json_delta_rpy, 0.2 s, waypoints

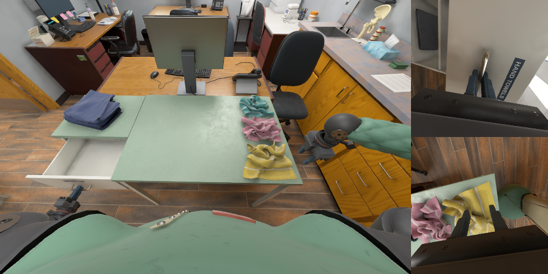R 412 -440 960, 0 1 -100, -100 2 0, 44. L 356 756 659, 98 -2 -21, 21 0 98, 10. Base. Head 0 54. Camera 129 2 1511, 58 0 -82, 0 -100 0

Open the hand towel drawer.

{"right": {"position": {"x": -0.3, "y": 0.1, "z": 0.2}}, "left": {"position": {"x": -12.3, "y": 0.7, "z": 0.2}, "rotation": {"roll": 0.3, "pitch": 0.2, "yaw": 0.0}, "grip": 0.00}, "base": {"forward": -0.1, "left": -0.2, "turn_left": 0.0}}
